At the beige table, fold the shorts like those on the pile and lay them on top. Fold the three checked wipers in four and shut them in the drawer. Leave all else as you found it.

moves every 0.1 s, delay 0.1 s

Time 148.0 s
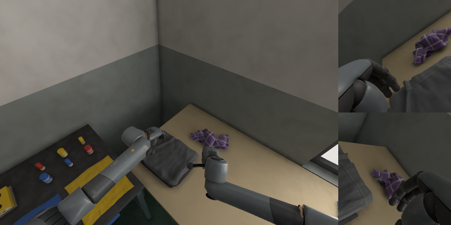C545 R544669343502600509525491596037t517520624i526573625m506573624r485573621e602599256 L485667369508599509444512418043t517483623i526423624m506423625r485423621e423616267 E505545

R543491518496503501500 L526489515497496503500
R543491518496503501500i500499500m500498500r500498500 L525490514497496503500
R543491518496503500500t500503500i500498500m500499500 L525490514496496503500
R541491517496503500500t500501500i500499500e511482505 L524490514496496503500e517486527
R526494511e507487504 L516493509e507488520
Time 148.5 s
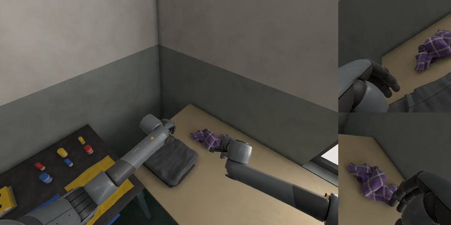C545 R567664352500600502530498595032t517523624i526571625m506571624r485571621e610590257 L498662376502600502450503414043t517483623i526424624m506423625r485423621e436613279 E505545

R510497504500501500500t500499500 L505497504499499501500e501495508
hold
hold
hold
hold
